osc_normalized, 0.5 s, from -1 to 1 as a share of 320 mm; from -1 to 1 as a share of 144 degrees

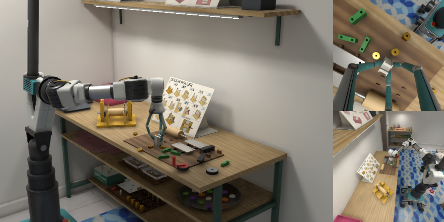R 548 -291 851, 0 0 -100, -3 100 0, 26, tips 0 -27 200, 13 8 200, -14 8 200. Base. Camera -722 -2022 1663, 58 76 -29, 79 -61 -1

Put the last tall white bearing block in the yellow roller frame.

[0.001, -0.001, 0.076, 0.000, 0.000, 0.000, 0.87, 0.000, 0.000, 0.000, 0.000, 0.000, 0.000, 0.000, 0.000, 0.000, 0.000, 0.000, 0.000]
